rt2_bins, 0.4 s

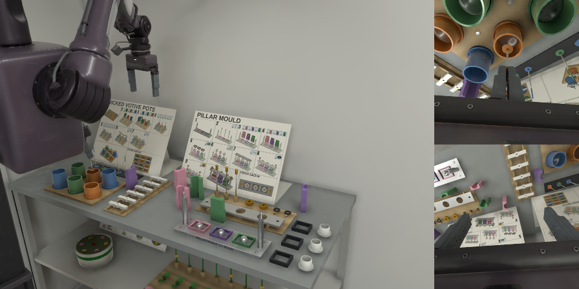R 471 85 421, 0 0 -100, 0 100 0, 110. L 398 384 129, 26 -17 -95, 55 83 0, 2. Base. Camera -325 -970 729, 69 63 -37, 67 -75 -3

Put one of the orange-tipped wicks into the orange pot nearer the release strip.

0 128 128 128 128 128 128 0 128 128 105 128 128 128 255 128 128 128
